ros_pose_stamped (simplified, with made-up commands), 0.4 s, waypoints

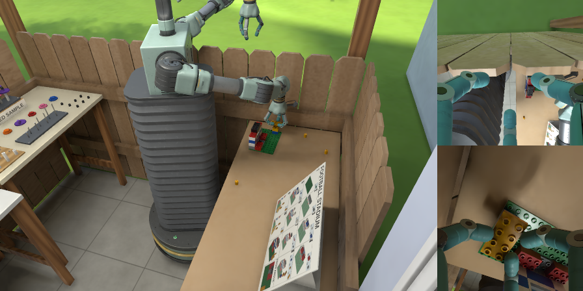R 516 67 65, 0 1 -100, -38 -92 -1, 32, tips 0 -30 134, 17 12 131, -17 12 131. L 381 273 476, -1 0 -100, 99 17 -1, 60, tips 0 38 146, 33 -19 147, -33 -19 147. Base. Camera 247 -1236 1014, -3 77 -64, 100 -1 -5
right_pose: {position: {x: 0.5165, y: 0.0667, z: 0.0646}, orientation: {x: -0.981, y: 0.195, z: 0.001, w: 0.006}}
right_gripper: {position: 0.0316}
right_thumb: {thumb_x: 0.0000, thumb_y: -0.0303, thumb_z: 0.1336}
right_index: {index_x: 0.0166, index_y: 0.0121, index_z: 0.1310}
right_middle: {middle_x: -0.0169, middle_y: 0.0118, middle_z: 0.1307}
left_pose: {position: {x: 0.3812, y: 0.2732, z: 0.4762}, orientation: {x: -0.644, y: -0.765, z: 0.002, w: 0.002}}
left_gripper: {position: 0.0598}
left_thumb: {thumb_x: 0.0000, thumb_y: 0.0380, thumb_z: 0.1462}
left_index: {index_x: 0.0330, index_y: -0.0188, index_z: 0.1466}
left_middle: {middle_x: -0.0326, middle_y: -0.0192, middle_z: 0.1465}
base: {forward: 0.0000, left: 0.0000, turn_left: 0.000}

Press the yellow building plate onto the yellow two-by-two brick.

right_pose: {position: {x: 0.5106, y: 0.0639, z: 0.0591}, orientation: {x: -0.981, y: 0.195, z: -0.001, w: 0.009}}
right_gripper: {position: 0.0171}
right_thumb: {thumb_x: 0.0000, thumb_y: -0.0248, thumb_z: 0.1310}
right_index: {index_x: 0.0158, index_y: 0.0088, index_z: 0.1298}
right_middle: {middle_x: -0.0159, middle_y: 0.0089, middle_z: 0.1296}
left_pose: {position: {x: 0.3809, y: 0.2701, z: 0.4769}, orientation: {x: -0.644, y: -0.765, z: 0.002, w: 0.002}}
left_gripper: {position: 0.0599}
left_thumb: {thumb_x: 0.0000, thumb_y: 0.0374, thumb_z: 0.1463}
left_index: {index_x: 0.0326, index_y: -0.0189, index_z: 0.1460}
left_middle: {middle_x: -0.0326, middle_y: -0.0192, middle_z: 0.1464}
